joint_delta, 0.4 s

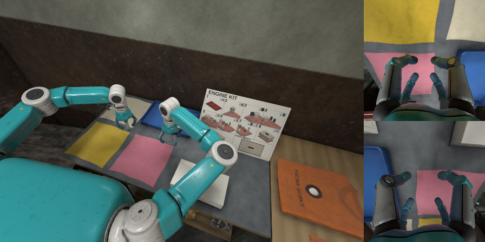R joints 75 55 -56 101 -92 99 111, 477 -230 104, 0 0 -100, -63 78 0, 71, tips 0 -42 123, 43 0 123, 0 42 123, -43 0 123. L joints 99 25 -80 74 -81 86 104, 501 17 110, 1 0 -100, 81 59 1, 40, tips 0 26 123, 27 0 123, 0 -27 123, -27 0 123. Torso joints 360. Base. Camera -24 -373 782, 68 12 -72, 20 -98 3

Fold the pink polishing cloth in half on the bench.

R486455473456460471516500t500500500i500500500m500500500r499500500 L478420479392477472463501t500500500i500500500m500500500r500500500
